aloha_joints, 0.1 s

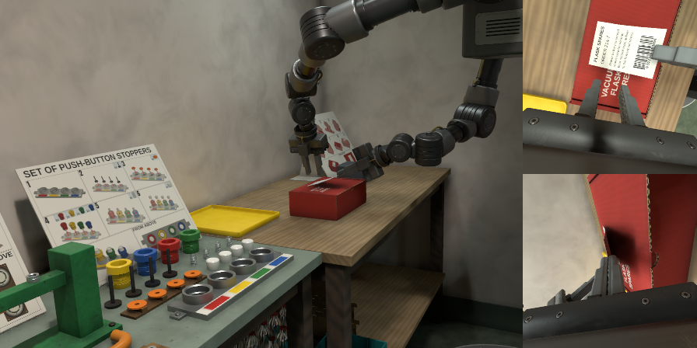R joints 10 -5 -68 73 63 -28 -78, 508 10 863, 91 -3 -42, -42 1 -91, 0. L joints 75 14 -114 66 -43 9 -124, 574 80 881, 0 -35 -94, -100 0 0, 28. Torso joints 892. Base. Camera -70 1464 1160, 51 -84 -18, -86 -51 -5
[1.311, 0.236, -1.983, 1.157, -0.749, 0.150, -2.168, 0.26, 0.180, -0.095, -1.181, 1.265, 1.102, -0.496, -1.360, 0.00, 0.892, 0.000, 0.000, 0.000]

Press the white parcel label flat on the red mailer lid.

[1.287, 0.131, -1.992, 1.037, -0.747, 0.182, -2.175, 0.26, 0.177, -0.108, -1.171, 1.184, 1.064, -0.453, -1.294, 0.00, 0.892, 0.000, 0.000, 0.000]
